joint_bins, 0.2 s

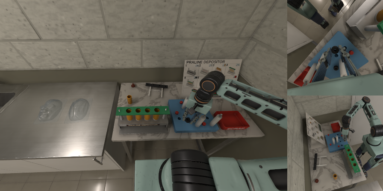R joints 98 76 105 138 -70 89 -106, 300 -136 109, 1 0 -100, 53 85 1, 28. Torso joints 412. Base. Camera -1 132 647, 68 -2 -74, -3 -100 0

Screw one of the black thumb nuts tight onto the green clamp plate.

121 118 151 120 152 139 121 37 128 128 128 128
